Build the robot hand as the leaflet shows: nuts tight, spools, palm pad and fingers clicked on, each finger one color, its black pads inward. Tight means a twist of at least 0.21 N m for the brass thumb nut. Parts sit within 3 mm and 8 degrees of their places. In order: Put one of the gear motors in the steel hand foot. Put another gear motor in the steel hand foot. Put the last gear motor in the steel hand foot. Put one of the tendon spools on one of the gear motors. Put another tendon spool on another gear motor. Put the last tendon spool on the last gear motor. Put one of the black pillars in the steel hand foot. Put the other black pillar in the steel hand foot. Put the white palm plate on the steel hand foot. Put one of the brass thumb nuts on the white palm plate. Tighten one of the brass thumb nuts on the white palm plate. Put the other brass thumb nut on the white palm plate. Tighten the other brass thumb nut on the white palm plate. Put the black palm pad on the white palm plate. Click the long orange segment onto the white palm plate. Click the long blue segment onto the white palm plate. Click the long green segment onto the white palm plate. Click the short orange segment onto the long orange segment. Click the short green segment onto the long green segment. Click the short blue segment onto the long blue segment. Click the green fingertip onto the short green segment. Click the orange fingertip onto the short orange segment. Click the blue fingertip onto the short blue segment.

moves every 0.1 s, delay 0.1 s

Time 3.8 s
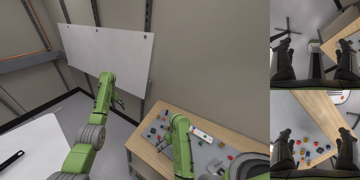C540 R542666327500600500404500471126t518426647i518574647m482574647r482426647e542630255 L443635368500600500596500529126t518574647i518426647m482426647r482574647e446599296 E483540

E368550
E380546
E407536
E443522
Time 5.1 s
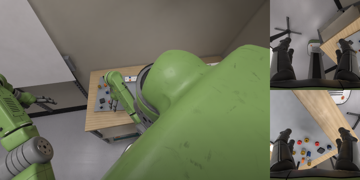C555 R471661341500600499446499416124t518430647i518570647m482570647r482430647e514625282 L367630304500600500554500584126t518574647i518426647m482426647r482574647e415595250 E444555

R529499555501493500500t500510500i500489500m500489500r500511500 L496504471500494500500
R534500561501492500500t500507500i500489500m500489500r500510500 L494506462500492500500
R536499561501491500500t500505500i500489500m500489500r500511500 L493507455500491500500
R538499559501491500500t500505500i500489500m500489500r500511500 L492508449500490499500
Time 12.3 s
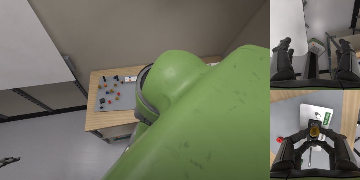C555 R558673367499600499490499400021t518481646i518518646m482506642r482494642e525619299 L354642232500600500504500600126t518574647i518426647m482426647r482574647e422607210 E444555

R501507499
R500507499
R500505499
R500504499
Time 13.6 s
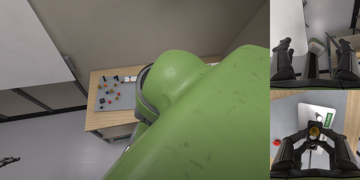C555 R559677367500600499490499400025t518479647i518520647m482507642r482493642e525621299 L353642232500600500504500600126t518574647i518426647m482426647r482574647e422607210 E444555

R499475499500501500500t500498500i500502500m500503500r500497500
R492475501500505500500t500492500i500508500m500514502r500486502
R481480502500510501500t500487500i500513500m500522504r500478504
R465483505500518501500t500487500i500513500m500522503r500478503
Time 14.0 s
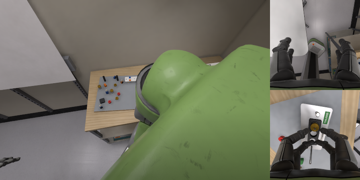C555 R556668368500600500485500401036t518473647i518525647m482515644r482485644e524618299 L353642232500600500504500600126t518574647i518426647m482426647r482574647e422607210 E444555

R450483508500526500500t500493500m500516502r500484502
R442483509500531500500
R440483510500533501500
R440491509500533501500m500502500r500498500
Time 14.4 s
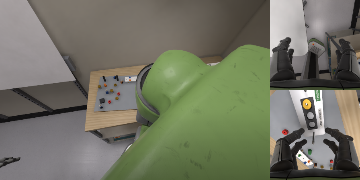C555 R535660371500600501448501414056t518464647i518536647m482535646r482465646e519618298 L354642232500600500504500600126t518574647i518426647m482426647r482574647e422607210 E444555

R440499509499533501500e488503508
R441506509499533501500e487502508
R441509508500533501500
R441510507501533501500
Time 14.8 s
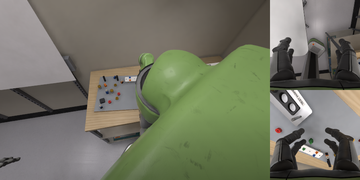C555 R509661375501600500414500449056t518464647i518536647m482536646r482464646e514620302 L354642232500600500504500600126t518574647i518426647m482426647r482574647e422607210 E444555

R441508507501533501500
R441508506500532501500
R441508506500533501500
R442507505501533501500
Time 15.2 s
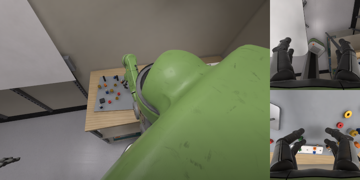C555 R487664378501600500401501489056t518464647i518536647m482536646r482464646e508624307 L354642232500600500504500600126t518574647i518426647m482426647r482574647e422607210 E444555

R442507505501533501500
R444507504501532502500
R448507503501529502500
R461507502501522501500
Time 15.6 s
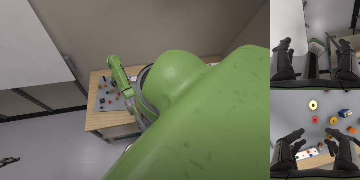C555 R459668380501600500409501542056t518464647i518536647m482536646r482464646e494626316 L354642232500600500504500600126t518574647i518426647m482426647r482574647e423607209 E444555

R475507501501514501500
R489504500500507501500 L501499499
hold
hold
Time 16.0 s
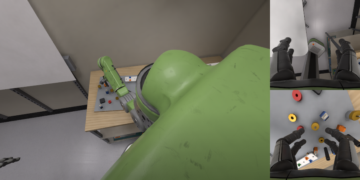C555 R450671380501600500418501558056t518464647i518536647m482536646r482464646e491626318 L354642232500600500504500600126t518574647i518426647m482426647r482574647e423607209 E444555

R501499499
hold
hold
R501499500
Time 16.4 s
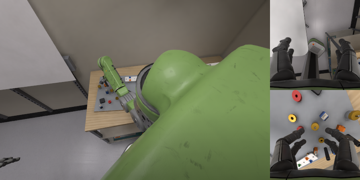C555 R449671380500600500418501558056t518464647i518536647m482536646r482464646e491626318 L354642232500600500504500600126t518574647i518426647m482426647r482574647e423607210 E444555

hold
R501499500
hold
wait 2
R501512498t500506500i500494500m500495500r500505500
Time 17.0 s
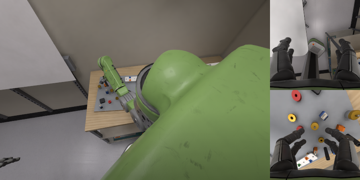C555 R449671381500600500418501558056t518464647i518536647m482536646r482464646e491626318 L354642232500600500504500600126t518574647i518426647m482426647r482574647e423607210 E444555

R500522498501500501500t500511500i500489500m500489500r500511500
R500522498t500512500i500488500m500488500r500512500
R501514499t500512500i500487500m500488500r500512500
R501508499500500500500t500511500i500488500m500488500r500512500
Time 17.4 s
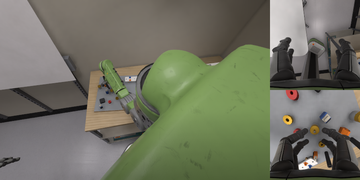C555 R449679380500600500418500558030t518477647i518524647m482524646r482476647e492629317 L354642232500600500504500600126t518574647i518426647m482426647r482574647e423607209 E444555

R501503499t500505499i500493498m500494499r500506499
Rt500509496i500486494m500488495r500513495
Rt500516493i500478490m500481491r500519491
R500500500t500517493i500476490m500482492r500518492
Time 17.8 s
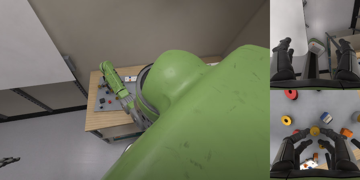C555 R449680380500600500418500558022t519481646i518520646m482509642r482491642e492629317 L354642232500600500504500600126t518574647i518426647m482426647r482574647e423607210 E444555

Rt500518493i500475490m500487495r500512495
R501498500m500491497
R501492500
R502485499m500491496
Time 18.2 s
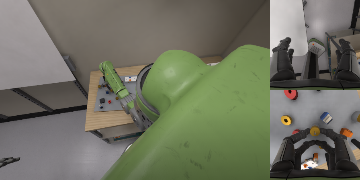C555 R449679380500600500418500558022t519482646i518519646m482506642r482494641e492629317 L354642232500600500504500600126t518574647i518426647m482426647r482574647e423607210 E444555

R509482499500497500500
R521482498500493500500
R538482497500488500500
R552482496500483500500
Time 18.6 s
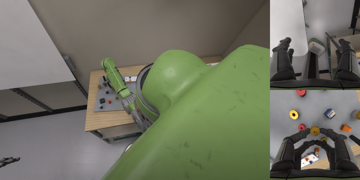C555 R458672380500600501413499549022t519482646i518520646m482506642r482494641e496629315 L354642232500600500504500600126t518574647i518426647m482426647r482574647e423607209 E444555

R561483496499480500500
R564483496499478499500
R564484496500478499500
R564484495500478499500
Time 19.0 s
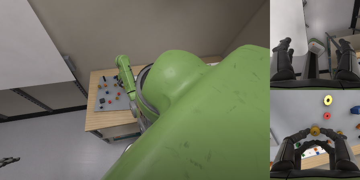C555 R481665379499600501403499524022t519482646i518520646m482506642r482494641e504628310 L354642232500600500504500600126t518574647i518426647m482426647r482574647e422607210 E444555

R564484494499478499500
R565483494499478499500
R565482494499478499500
R565481494500478499500
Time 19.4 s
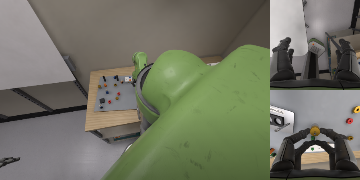C555 R511657377498600500401498488022t519482646i518520646m482506642r482494641e515621304 L354642232500600500504500600126t518574647i518426647m482426647r482574647e422607210 E444555

R565484494500478499500
R564489493500479498500
R562504493499479498500
R559519494499480499500
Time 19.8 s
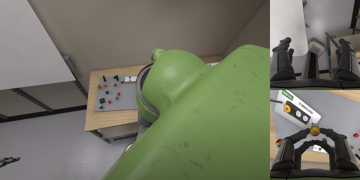C555 R538654375499600500409499458022t519482646i518520646m482506642r482494641e522615303 L353642232500600500504500600126t518574647i518426647m482426647r482574647e422607210 E444555

R545527495500485499500
R529528496501491499500
R514527497501495499500
R505525499
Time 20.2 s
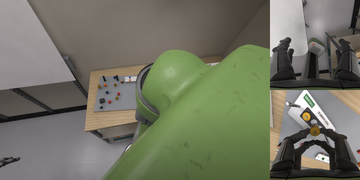C555 R551666373499600500417499444022t519482646i518520646m482506642r482494641e525620303 L353642232500600500504500600126t518574647i518426647m482426647r482574647e422607210 E444555

R500515499500500499500
R500505499
Re498486496
Re498485496
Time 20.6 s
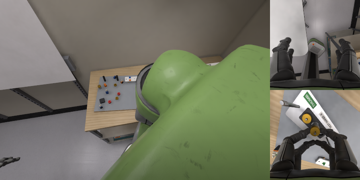C555 R552670373500600500417500444022t519482646i518520646m482506642r482494641e525622303 L353642232500600500504500600126t518574647i518426647m482426647r482574647e422607210 E444555

Re499490498
hold
hold
hold
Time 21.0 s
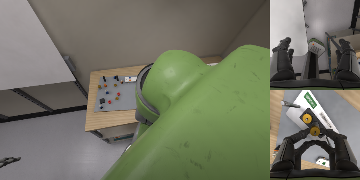C555 R552671373500600500417500444022t519482646i518520646m482506642r482494641e525619302 L353643232500600500504500600126t518574647i518426647m482426647r482574647e422608210 E444555

hold
R500505498
R500510497
R501511498
R501508499
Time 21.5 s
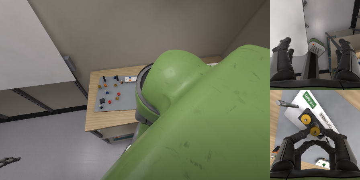C555 R551674373500600500417500444022t519482646i518520646m482506642r482494641e524620302 L353643232500600500504500600126t518574647i518426647m482426647r482574647e422608210 E444555

R501507499
R501506499
R500506499
R500504499
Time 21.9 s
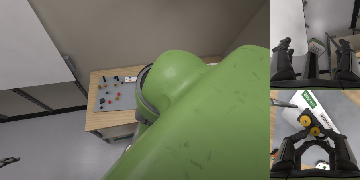C555 R552677373500600500417499444022t519482646i518520646m482506642r482494641e524622301 L353643232500600500504500600126t518574647i518426647m482426647r482574647e422608210 E444555

hold
hold
R501500499t500509497i500487496m500495498r500505498
R501499499t500501500i500500501m500499500r500501500
R501497499t500499500i500501500m500501500r500499500
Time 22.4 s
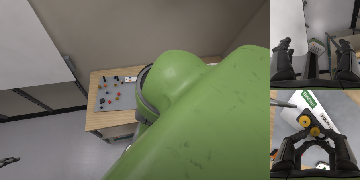C555 R552678373500600500417500444022t519481646i518520646m482506642r482494642e524622302 L353643232500600500504500600126t518574647i518426647m482426647r482574647e422608210 E444555

R500494499t500499500i500501500m500502500r500499500
R501485499t500498499i500501499r500498499
R499473500t500498500i500502500m500503500r500497500
R491459500501501501500t500492500i500508500m500514503r500486503
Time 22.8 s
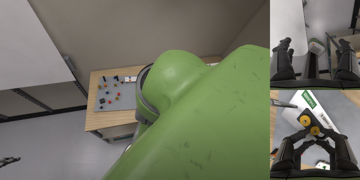C555 R552673373500600500417500444027t519479646i518522647m482508642r482492642e524620302 L353643232500600500504500600126t518574647i518426647m482426647r482574647e422608210 E444555

R480453502502501502500t500487500i500513500m500522504r500478504
R463470504503502502500t500487500i500513500m500522503r500478504
R447492506504504503500i500507500m500516502r500485502
R437502508505505504500i500503500r500492501
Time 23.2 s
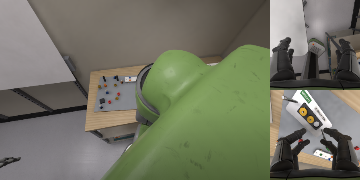C555 R540659375498600504416501446053t519466646i518535647m482529646r482470646e521617300 L353643232500600500504500600126t518574647i518426647m482426647r482574647e422608210 E444555

R435503508505505504500r500496500
R434504508506504505500m500502500e488511494
R434505508506504505500
R433505508506505504500r500499500
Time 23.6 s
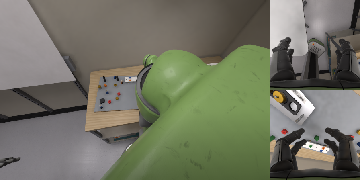C555 R512660379494599512412500452056t519464646i518536647m482535647r482465646e516622297 L353642232500600500504500600126t518574647i518426647m482426647r482574647e422608210 E444555

R433504508507505504500
R433505508507505504500
R434505508507505504500
R434505508507504504500
